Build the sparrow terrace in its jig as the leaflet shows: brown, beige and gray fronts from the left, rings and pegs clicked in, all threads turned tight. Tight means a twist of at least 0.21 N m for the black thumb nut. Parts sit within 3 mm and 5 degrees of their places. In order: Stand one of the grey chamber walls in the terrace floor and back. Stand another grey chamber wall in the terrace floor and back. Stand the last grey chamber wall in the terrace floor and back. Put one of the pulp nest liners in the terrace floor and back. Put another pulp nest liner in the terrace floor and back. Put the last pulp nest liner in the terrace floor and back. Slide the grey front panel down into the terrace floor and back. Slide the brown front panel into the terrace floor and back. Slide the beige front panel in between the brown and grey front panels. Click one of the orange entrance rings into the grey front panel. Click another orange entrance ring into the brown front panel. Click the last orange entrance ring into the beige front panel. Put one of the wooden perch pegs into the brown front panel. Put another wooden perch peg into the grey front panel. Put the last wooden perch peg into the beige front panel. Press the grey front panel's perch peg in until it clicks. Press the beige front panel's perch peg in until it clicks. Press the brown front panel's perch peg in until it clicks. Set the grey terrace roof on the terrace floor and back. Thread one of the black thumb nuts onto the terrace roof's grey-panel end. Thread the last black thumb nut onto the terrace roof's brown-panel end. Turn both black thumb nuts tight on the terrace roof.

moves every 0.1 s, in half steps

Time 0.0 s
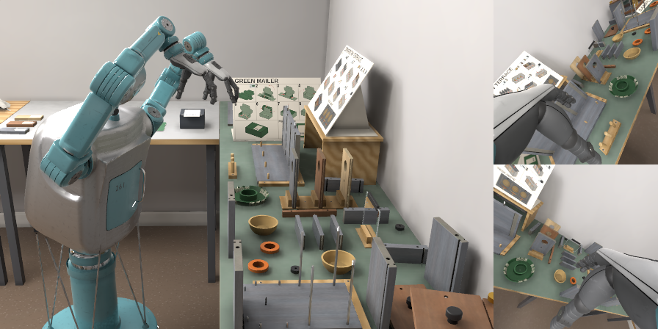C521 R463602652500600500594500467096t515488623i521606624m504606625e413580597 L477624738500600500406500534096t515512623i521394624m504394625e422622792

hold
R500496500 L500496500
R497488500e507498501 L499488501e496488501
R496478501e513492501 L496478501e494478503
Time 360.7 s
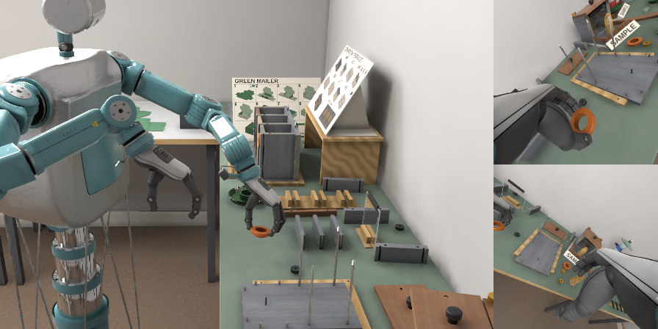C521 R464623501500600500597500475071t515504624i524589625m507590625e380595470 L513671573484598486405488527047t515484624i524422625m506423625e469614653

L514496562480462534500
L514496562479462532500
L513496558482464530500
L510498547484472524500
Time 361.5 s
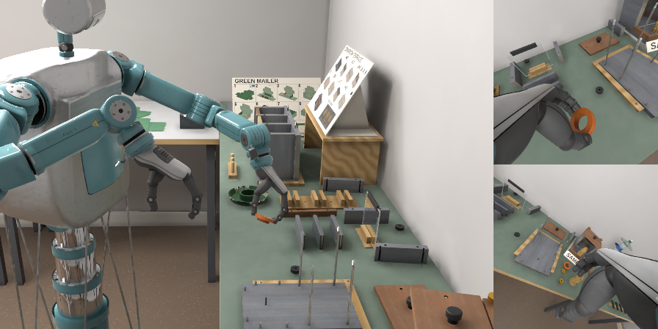C521 R464623501500600500597500475071t515504624i524589625m507590625e380595470 L515670588466585461407462499047t515484624i524422625m506423625e467617668

hold
hold
B500501502
B500502508
Lt503470492 B500502518
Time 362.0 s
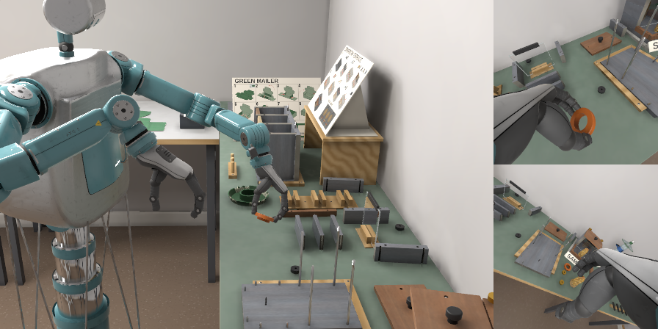C521 R466623503500600500597500476071t515504624i524589625m507590625e382595470 L516670591466585460407463498047t515484624i524422625m506423625e467617669

B499503527
B499505536
B499507544
B498508552
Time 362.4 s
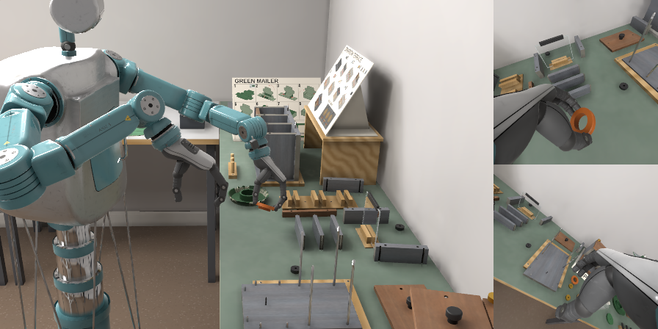C521 R478623517500600500599500488071t515504624i524589625m507590625e396595474 L517670611471585457408463487047t515484624i524422625m506423625e459617681

B498508558
B498509564
B498510569
B498511573
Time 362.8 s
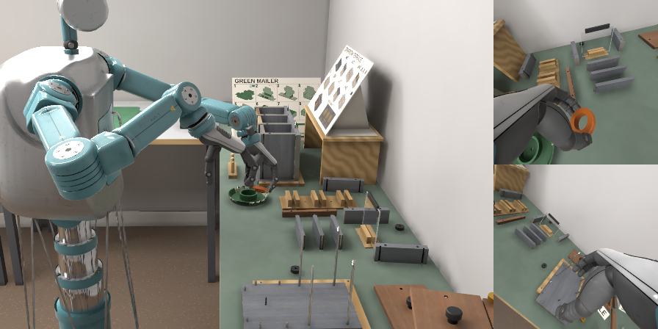C521 R493623545500600500600500508071t515504624i524589625m507590625e421595485 L512670644481585452413463468047t515484624i524422625m506423625e443617701

B498511577
B497511579
B497511579
B497511579
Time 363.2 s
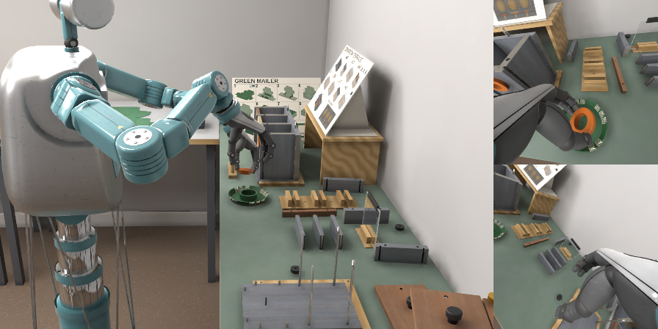C521 R504623581500600500595500532071t515504624i524589625m507590625e449595506 L499670682493585448423463448047t515484624i524422625m506423625e418617720

B498511578
B498511575
B498510572
B498510568
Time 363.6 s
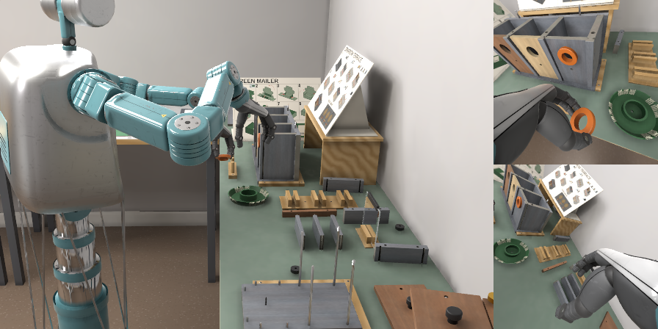C521 R506623616500600500585500553071t515504624i524589625m507590625e470595531 L478670714505585448437463432047t515484624i524422625m506423625e390617732

B498509562
B498508555
B499507548
B499506541
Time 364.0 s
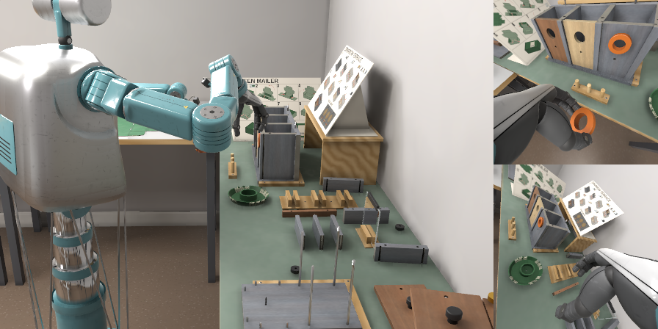C521 R503623642500600500575500566071t515504624i524589625m507590625e481595553 L459670733514585450449463423047t515484624i524422625m506423625e368617737

B499505533
B499503524
B500502515
hold
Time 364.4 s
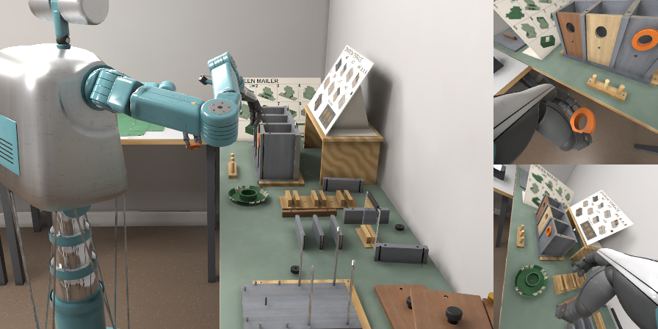C521 R500623651500600500570500571071t515504624i524589625m507590625e485595563 L450670740517585451454463419047t515484624i524422625m506423625e357617738

hold
hold
hold
hold
hold
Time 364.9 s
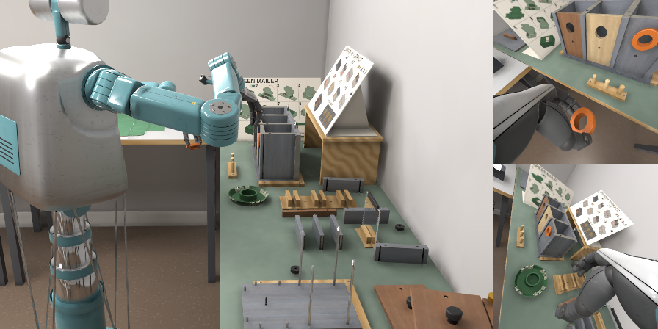C521 R500623651500600500570500571071t515504624i524589625m507590625e485595563 L450670739517585451454463419047t515484624i524422625m506423625e357617738

L475492508492492500500
L448484518483482500500
L422478527473474499500
L408474530467470499500
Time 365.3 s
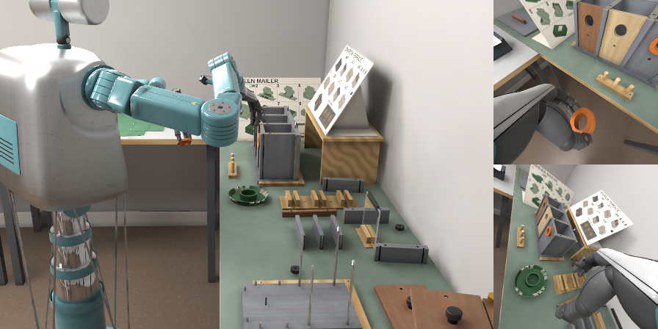C521 R500623651500600500570500571071t515504624i524589625m507590625e485595563 L439666743525578442465452420047t515484624i524422625m506423625e347617741

L401470534467468499500
L400470532466466500500
L400472532465466499500e398480508
L400472532465466499500
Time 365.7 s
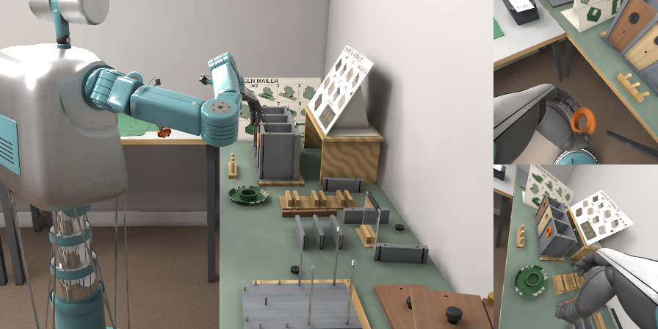C521 R500623651500600500570500571071t515504624i524589625m507590625e485595563 L418659750542562433484433428047t515484624i524422625m506423625e326615744

L400470532465468499500
L398472531466468500500
L401472531466466500500
L401472531465466499500
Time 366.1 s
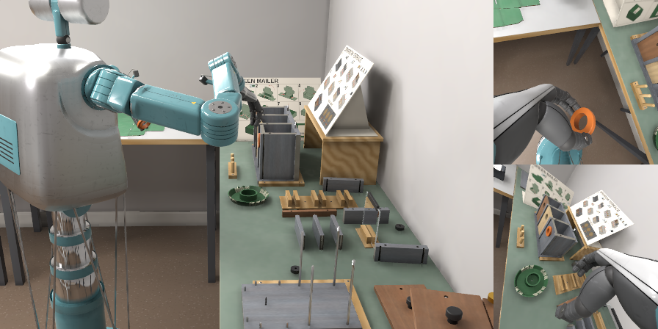C521 R500623651500600500570500571071t515504624i524589625m507590625e485595563 L398652756559545433499417444047t515484624i524422625m506423625e305608742

L411476532463464497500
L422484535462462499500
L446498537459462499500
L470508538459462499500
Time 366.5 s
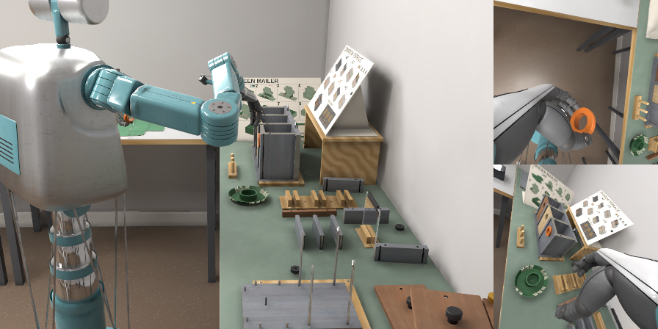C521 R500623651500600500570500571071t515504624i524589625m507590625e485595563 L384649764577525442510405471047t515484624i524422625m506423625e293602739

L493518538459460499500
L508524537462460499500
L514528537462460499500
L517528537460460500500
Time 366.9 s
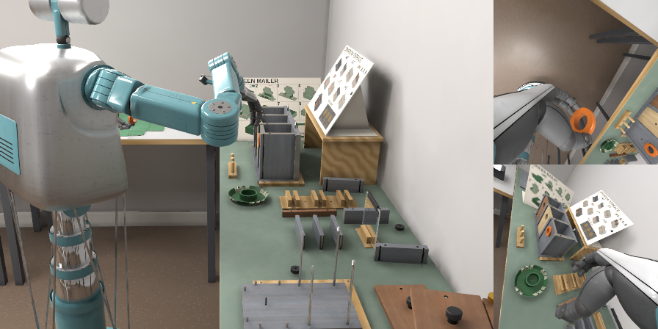C521 R500623651500600500570500571071t515504624i524589625m507590625e485595563 L386654773592510462512401503047t515484624i524422625m506423625e296607739

L517528537459460499500
L518528535460460497500
L517528537462460499500
L518526535463462500500e525518503
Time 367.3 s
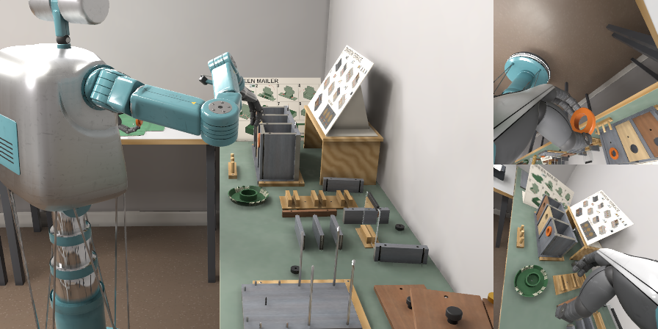C521 R500623651500600500570500571071t515504624i524589625m507590625e485595563 L390659782599501488505406535047t515484624i524422625m506423625e302613739

L525520531466466500500
L534516526473472499500
L540510514484484499500
L537504506
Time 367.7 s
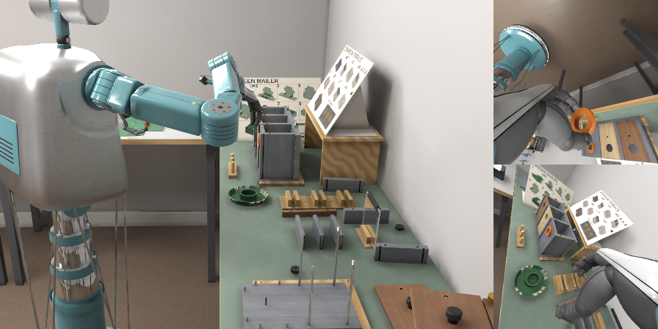C521 R500623651500600500570500571071t515504624i524589625m507590625e485595563 L397662787600500504498413550047t515484624i524422625m506423625e309617740

L524500501
hold
hold
hold
L501500516500484500500
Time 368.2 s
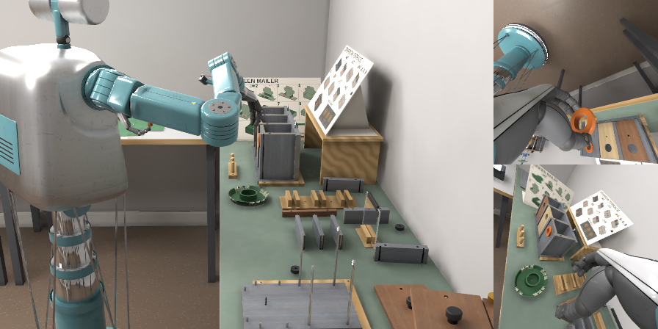C521 R500623651500600500570500571071t515504624i524589625m507590625e485595563 L399662787600500504498413550047t515484624i524422625m506423625e311617740

L503500534500468500500
L504500550500456500500
L506500557500450500500
L506502551500456500500
